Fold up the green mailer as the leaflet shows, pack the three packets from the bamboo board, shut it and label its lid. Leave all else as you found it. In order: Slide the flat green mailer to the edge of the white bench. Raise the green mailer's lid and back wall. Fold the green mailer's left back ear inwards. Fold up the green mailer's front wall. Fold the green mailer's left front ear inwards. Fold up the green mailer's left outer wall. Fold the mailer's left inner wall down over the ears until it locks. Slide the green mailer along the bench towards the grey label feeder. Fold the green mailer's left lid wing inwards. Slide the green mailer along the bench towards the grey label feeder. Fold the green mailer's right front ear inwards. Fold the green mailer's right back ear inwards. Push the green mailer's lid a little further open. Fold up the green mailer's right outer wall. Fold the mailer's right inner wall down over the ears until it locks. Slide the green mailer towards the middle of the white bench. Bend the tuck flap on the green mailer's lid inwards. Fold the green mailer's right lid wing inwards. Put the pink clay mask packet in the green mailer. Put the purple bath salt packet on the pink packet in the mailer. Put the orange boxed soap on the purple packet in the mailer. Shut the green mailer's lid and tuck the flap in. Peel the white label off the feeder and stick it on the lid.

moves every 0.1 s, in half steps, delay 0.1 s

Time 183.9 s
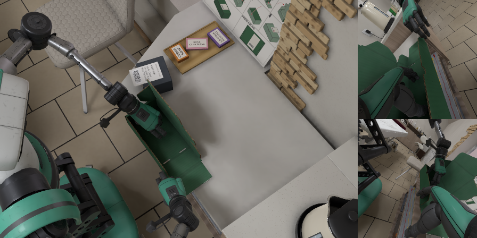C565 R474822330493599514461484591090t515494625i524599625m507600625r490540566l479539560e453750233 L460824391513598516421500562070t515496624i524411625m506411625r490460566l478461560e371749448

L494528503i501497501
hold
Li502496501
Li502495501
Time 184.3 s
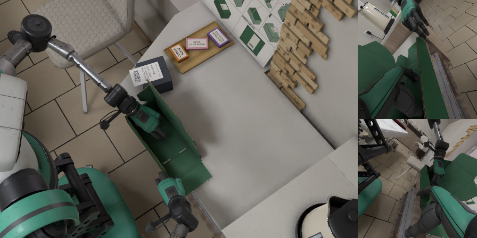C565 R474822329494599514461484591090t515494625i524599625m507600625r490540566l479539560e453750233 L460825390516598515422503562068t514496624i522414625m506411625r490460566l479461560e371751447

Lt502500501i503494501
Li503493500
R506500503
Lt502500500i504492499
hold
